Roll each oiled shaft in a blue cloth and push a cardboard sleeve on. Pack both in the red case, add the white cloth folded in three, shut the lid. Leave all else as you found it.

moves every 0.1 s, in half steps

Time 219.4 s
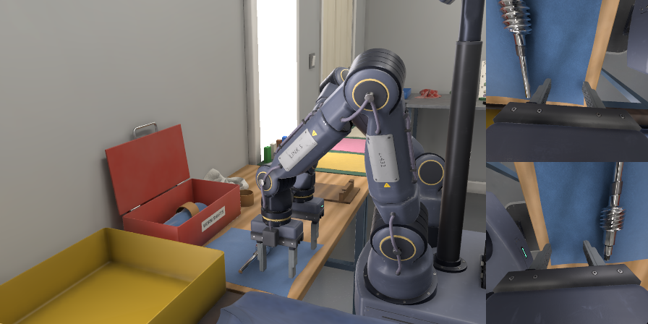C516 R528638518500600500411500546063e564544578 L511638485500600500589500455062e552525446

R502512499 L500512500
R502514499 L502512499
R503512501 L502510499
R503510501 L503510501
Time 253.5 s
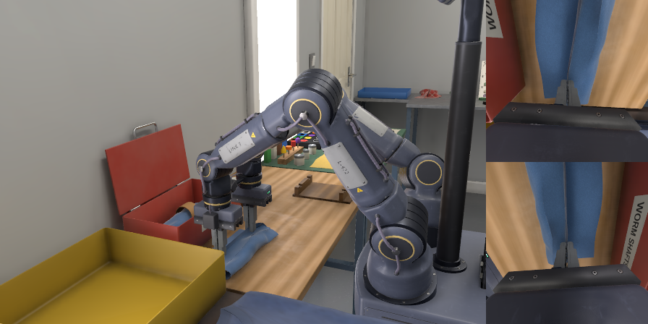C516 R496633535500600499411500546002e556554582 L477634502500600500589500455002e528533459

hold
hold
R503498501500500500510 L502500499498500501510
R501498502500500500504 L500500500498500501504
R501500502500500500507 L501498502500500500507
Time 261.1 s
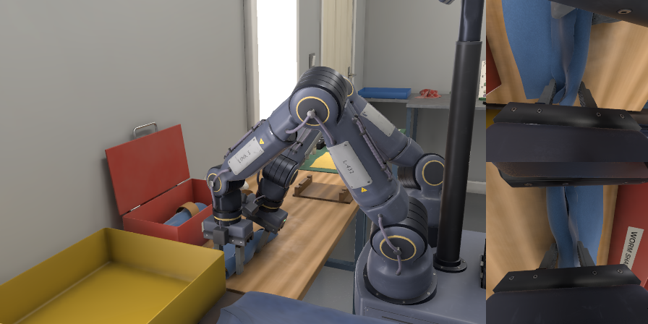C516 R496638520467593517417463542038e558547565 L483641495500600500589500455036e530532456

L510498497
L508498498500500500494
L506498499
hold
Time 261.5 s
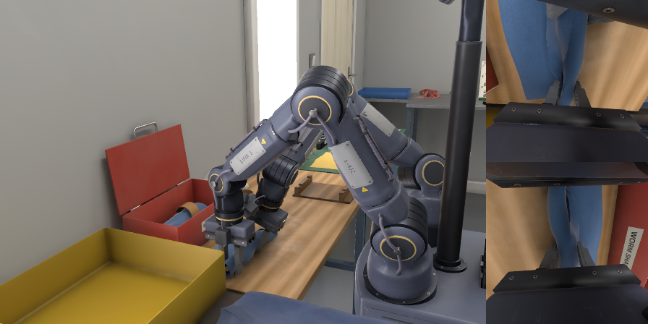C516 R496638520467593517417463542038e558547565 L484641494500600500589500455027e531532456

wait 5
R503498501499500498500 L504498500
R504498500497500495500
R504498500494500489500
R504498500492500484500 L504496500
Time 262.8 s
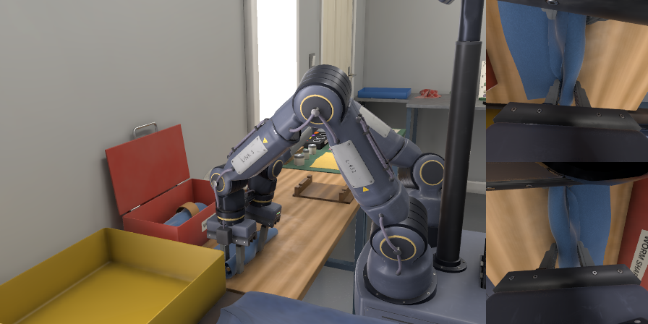C516 R497638520486599507412485545038e554552570 L485640494500600500589500455027e532531455

R506500499487500475500e478536518 L505496497
R508498498487500475500 L506496499
R508498498487500475500 L504496500
R508498498487502475500 L504496500
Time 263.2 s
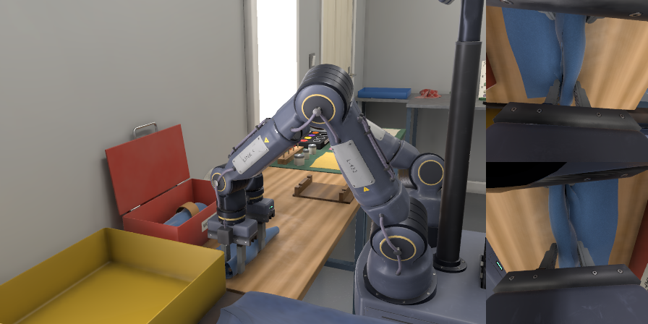C516 R498638519505600497411506545038e550559573 L486640493500600500589500455027e532531455

R506498499488500477500 L506496499
R506498499488500477500
R506498499488500477500 L504496500
R508496498487500475500 L504496500
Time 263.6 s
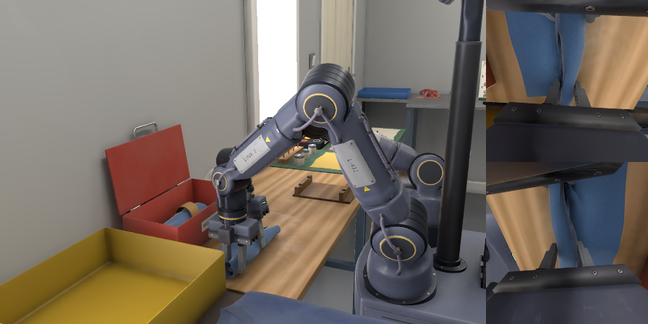C516 R499638519522597488414525544038e546566573 L486640493500600500589500455027e533531455

R508496498487500475500 L506496499
R506496499488500477500 L506496499
R506496499488500477500 L506496499
R507494496488500477500
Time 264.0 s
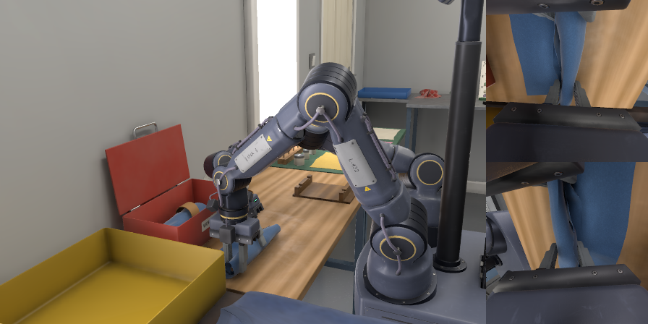C516 R500638518539590480420544541038e542574572 L487639493500600500589500455027e534530454

R505494497489500479500 L506498499
R506496499490500481500
R506498499491500487500 L504496498
R506500499495500491500
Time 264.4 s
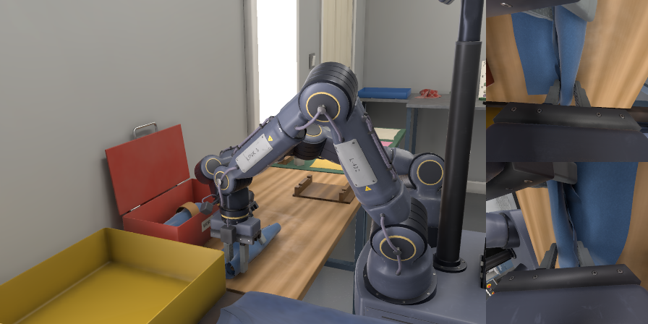C516 R500637518551582474427557537038e540580569 L487639493500600500589500455027e534530454

hold
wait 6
R504500500499500498510
R504500500499500498506
R506500499500500500509
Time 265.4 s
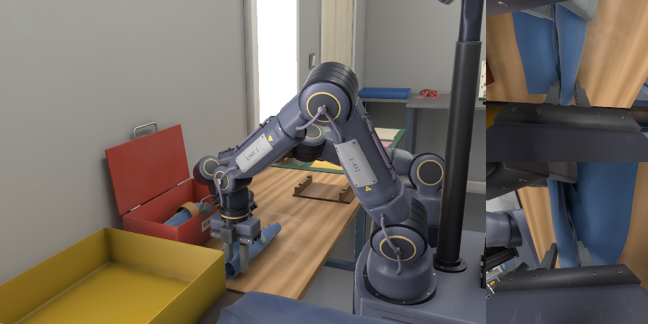C516 R500637518552581473428559537038e539581568 L487639493500600500589500455027e534530454

R506498499
R504496500497500499512
R503496501
R499494503500502500508
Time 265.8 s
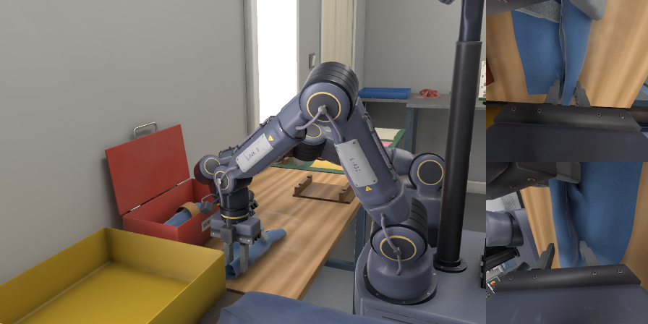C516 R501636517553581473428559536052e539580569 L487639493500600500589500455027e534530454

R496492505
R492488506500500500503
R493484508
R493484508502500504503
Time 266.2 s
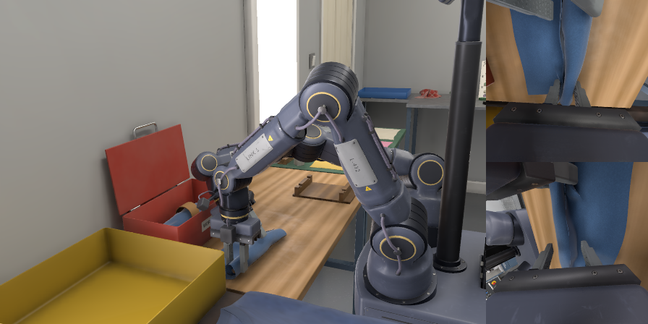C516 R499634519552581473428559537058e539581567 L487639493500600500589500455027e534530454

R494482510504500507500
R495480512506500511503
R498480513507500514500
R499480512509500518504
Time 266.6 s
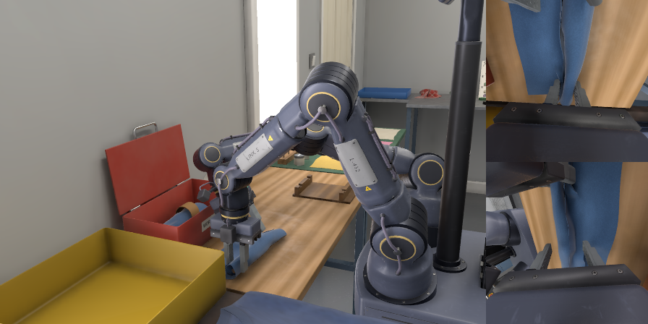C516 R497630521545586477423551539065e541576568 L487639493500600500589500455027e534530454

R501480515509500518500
R503484519510500519506
R507490521511500521500e522464534
R512494523511500521507e526464536
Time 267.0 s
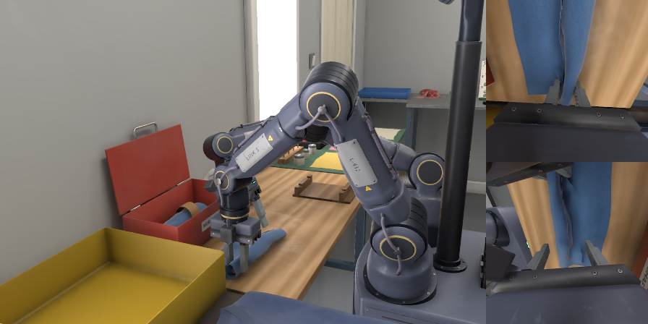C516 R498628524532593483417536542077e545568574 L487639493500600500589500455027e534530454

R515496524509500522500
R516498526511500521507
R516500526511500521500 L503498501
R514500527511500521507
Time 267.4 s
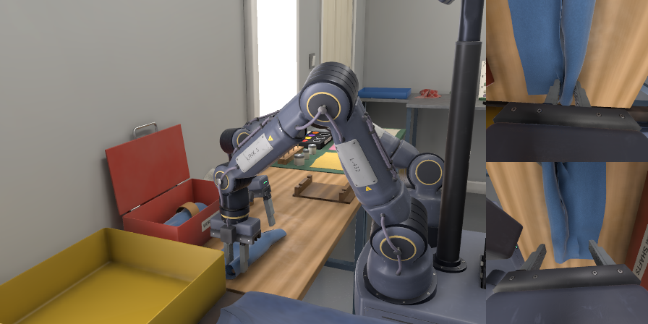C516 R500628530517598491413520545091e552559580 L487639493500600500589500455027e534530454

R516498526511500521500
R515498524510500519506
R514498522509500518500
R512498519507500514500
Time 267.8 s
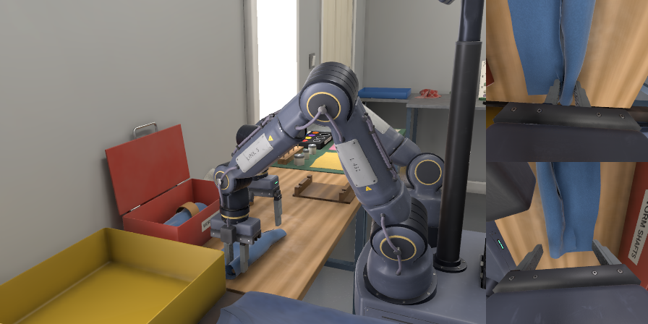C516 R503628534505600497411506546098e559552584 L487639493500600500589500455027e534530454

R509498513506500511500
hold
R504498503501500502500
R503498501
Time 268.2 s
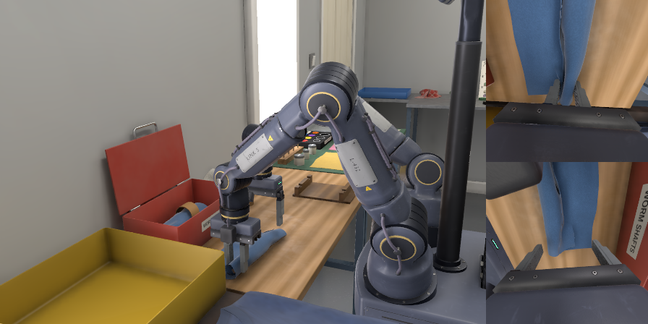C516 R504628536500600500411500546098e561549585 L487639493500600500589500455027e534530454

hold
hold
R504504500
R508508498
R512514498
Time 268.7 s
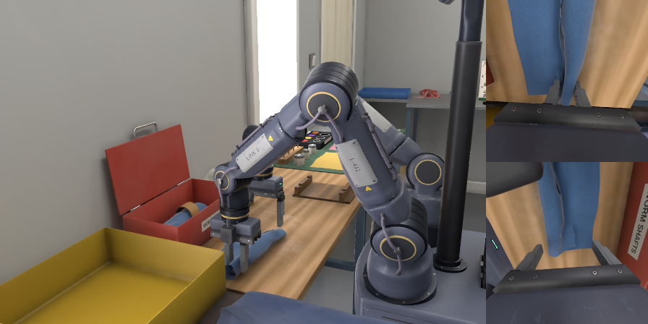C516 R504629536500600500411500546098e561549585 L487639493500600500589500455027e534530454

R516518496500500500497
R516522496
R512524498
R508524498
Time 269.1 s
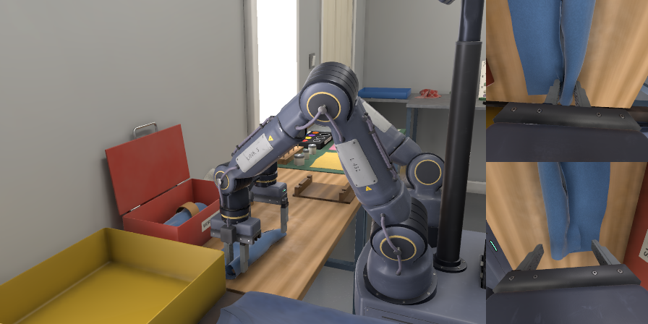C516 R506632535500600500411500546096e561550586 L487639493500600500589500455027e534530454

R504524500
R503522501
R503520501
R503518501
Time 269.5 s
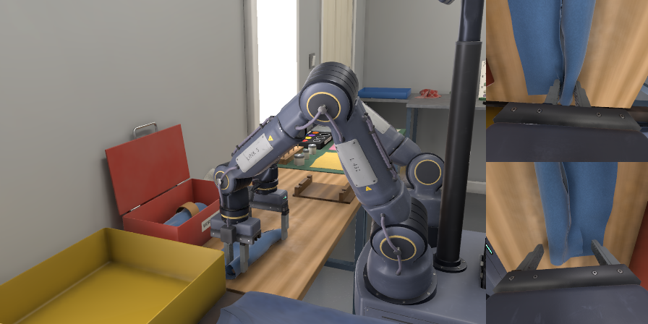C516 R507638535500600500411501546095e559551586 L487639493500600500589500455027e534530454

R502514499499500503496
R502510499
R504506500500500500486
hold
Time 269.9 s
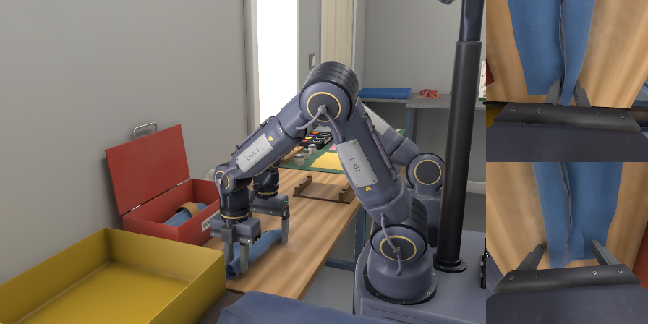C516 R507641535500600500411500546093e559552586 L487639493500600500589500455027e534530454

R504500500500500500478
R506498499
R506498499500500500490
R505498497
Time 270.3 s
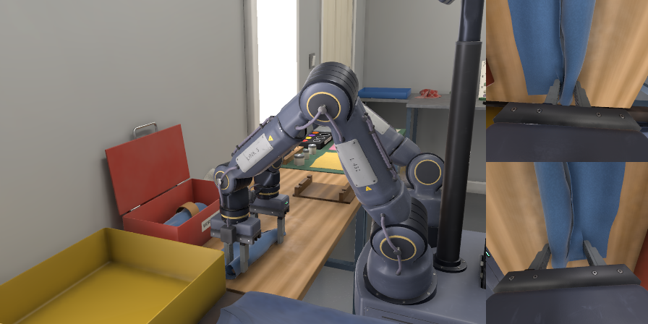C516 R508641535500600500411500546061e559552586 L487639493500600500589500455027e534530454

R505498497500500500490
R505498497500500500490
R504498500500500500490
R506500499500500500490
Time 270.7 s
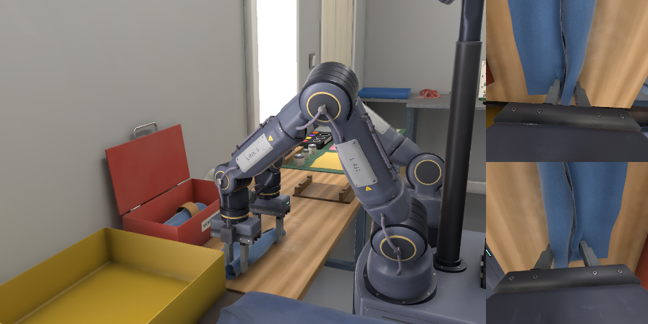C516 R508641534500600500411500546051e559552585 L487639493500600500589500455027e534530454

R506500499500500500490
R506498499
hold
R504498498500500500490
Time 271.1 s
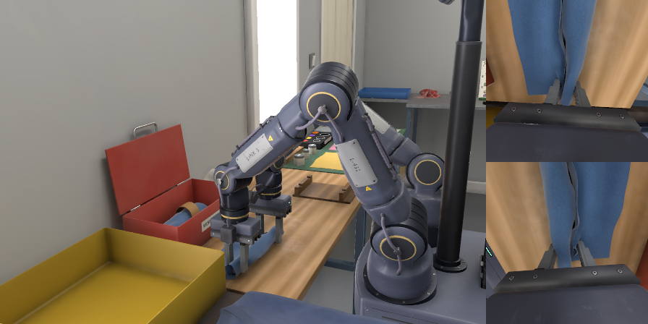C516 R509641534500600500411500546041e559551585 L487639493500600500589500455027e534530454

R504498498500500500490
R504498500500500500490
R504498500500500500490
hold
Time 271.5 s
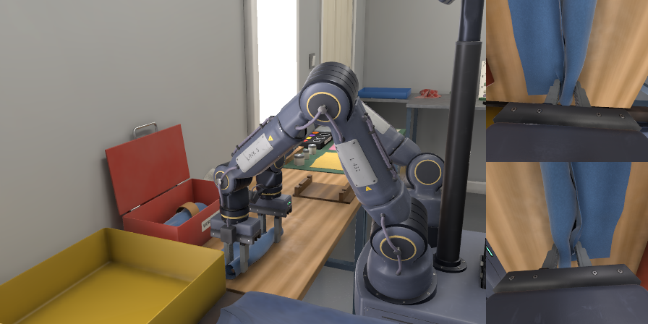C516 R510641534501600500411501546031e559551585 L487639493500600500589500455027e534530454

hold
hold
hold
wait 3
R503500501499500503504 L503498501500500500503
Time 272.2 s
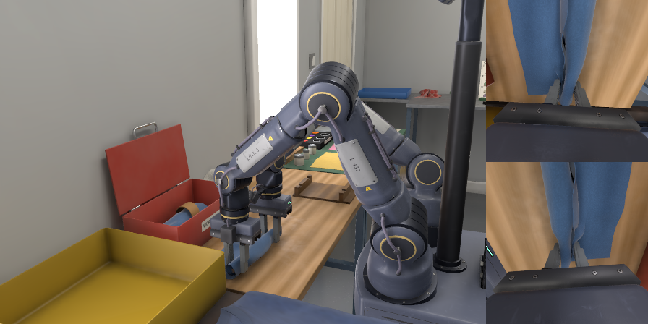C516 R510641533501600500411501546024e559551585 L487639493500600500589500455027e534530454

hold
R501498502500500500500
hold
hold
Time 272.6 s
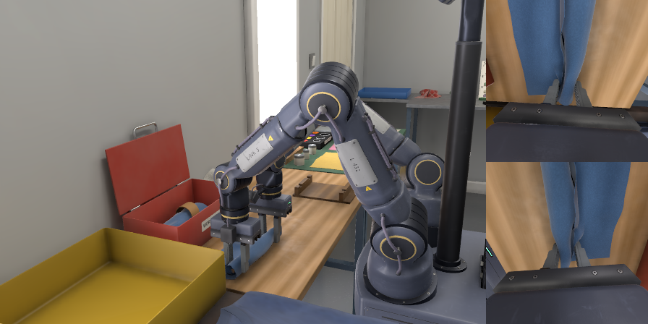C516 R509641534500600500411500546028e560551585 L487639493500600500589500455030e534530454

hold
hold
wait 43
R503500501500500500504 L503498501500500500503
hold
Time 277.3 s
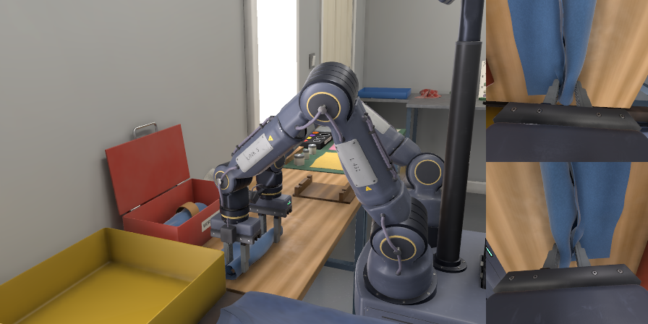C516 R509641534500600500411500546029e559551585 L488639493500600500589500455030e534530454

hold
hold
R502498499
hold
R502498499500500500506 L502498499500500500505
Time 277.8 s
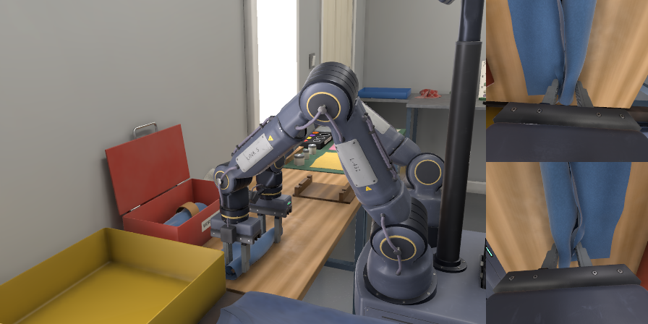C516 R509641534500600500411500546033e559551585 L488639493500600500589500455033e534530454

R503498501
hold
hold
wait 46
R503496501500500500503 L501496502500500500503
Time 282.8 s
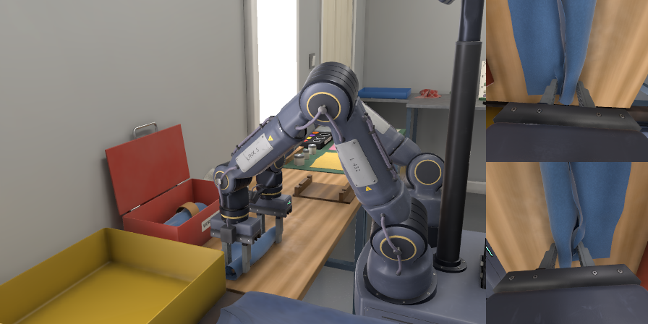C516 R509641534501600500411501546039e559551585 L487639493500600500589500455038e534530454

R503490501 L501492502
R500482500 L501486502501500502504
R500474500e505496506 L500478500
R503470501e507496505 L498472501
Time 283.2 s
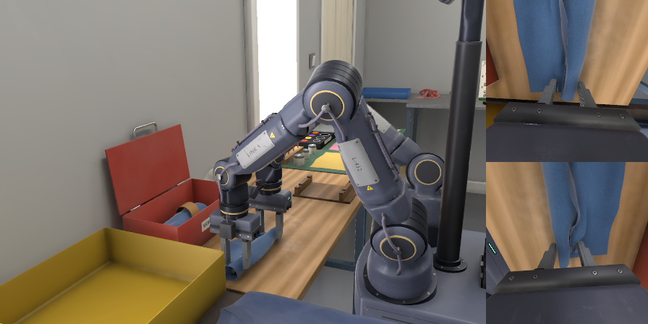C516 R509637534501600500411501546042e560550586 L487635493500600500589501455042e536530453

R501470502e509492504 L498470501
R500470500e507492501 L494470501
R501470497 L490472498
R498474492500500500496 L486474498
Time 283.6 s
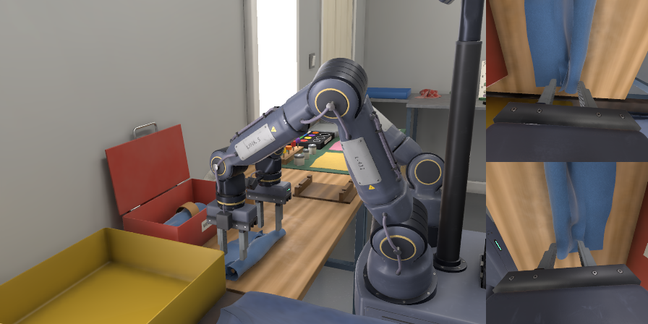C516 R509631533501600500411501546042e562549586 L485630493500600500589500455042e538529452

R495480487 L480474497
R493488479501500502491 L480478497
R493494470 L483480498
R491496466500500500491 L488484499
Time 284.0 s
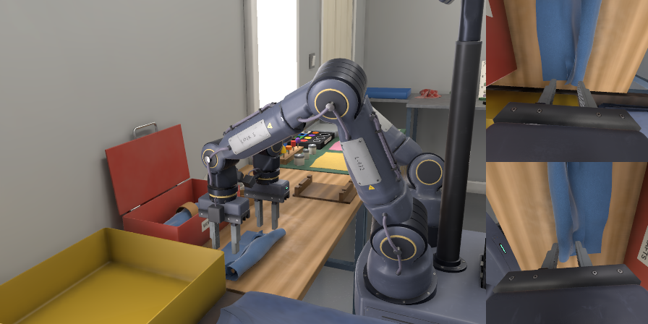C516 R507629528500600500411500546027e561548582 L481625492500600500589500455042e538529452

R491496466 L491490500
R490496467498500501494 L496494500
R490498464
R491498466500500500496
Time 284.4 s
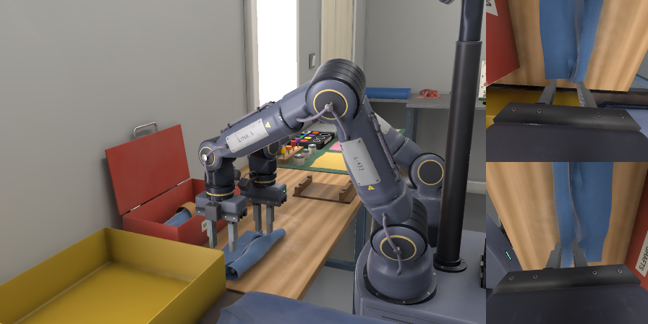C516 R505628521500600499411500546017e557550577 L480625492500600500589500455042e537529452

R494498471
R495496478
R497498486
R498498492
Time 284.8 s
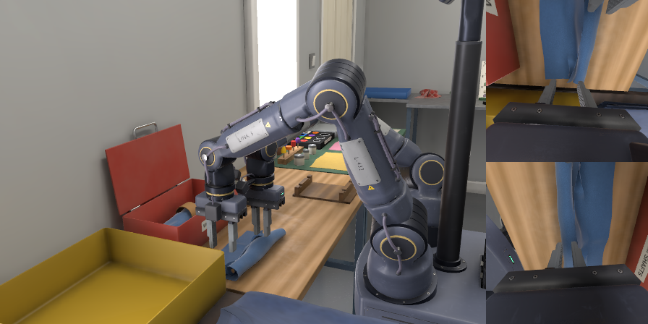C516 R503628517500600500411500546017e555551573 L480625492500600500589500455042e537529452

hold
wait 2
R504500500
R506502499
R508506498
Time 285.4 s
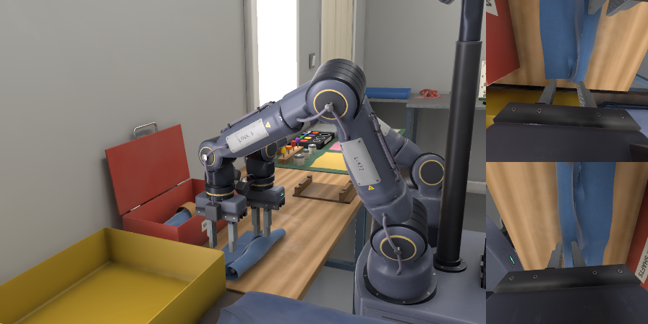C516 R504628516500600500411500546017e555551572 L480625492500600500589500455042e537529452

R508510498
R508512498
R506512499
R504510500
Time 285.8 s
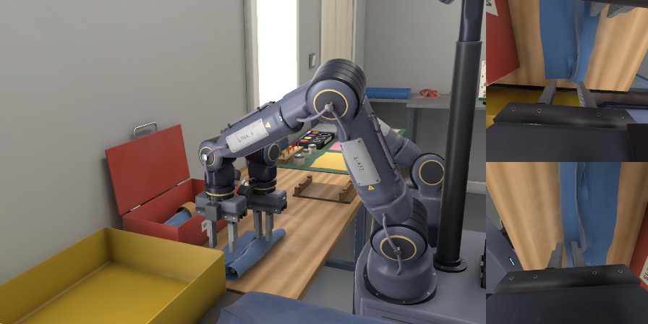C516 R505631516500600500411500546017e555552572 L480625492500600500589500455042e537529452

R503510501
R503508501
hold
R503504501
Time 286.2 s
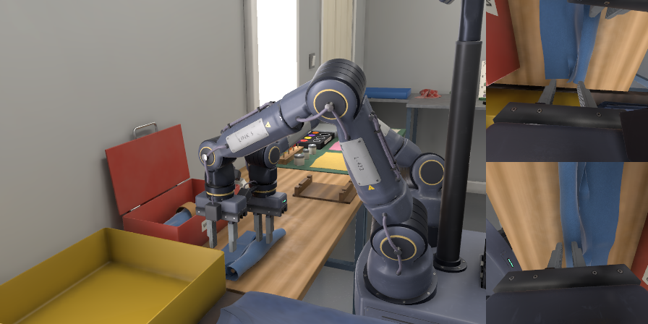C516 R505632516500600500411500546017e554552572 L480624492500600500589500455042e537529452

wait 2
R501504502
R497504504
R492504506
R489504508
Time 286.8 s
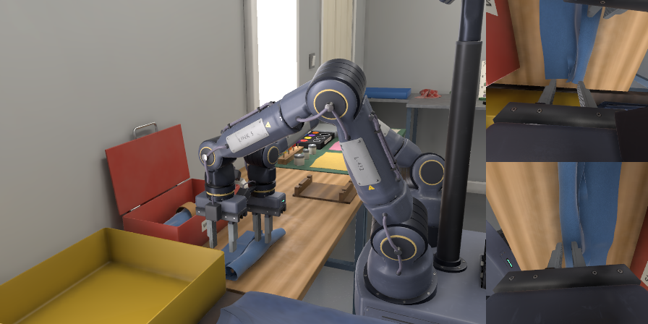C516 R504632516500600500411500546017e554552572 L480625492500600500589500455042e537529452

R487504509
R485504510
R485504510
R485504510
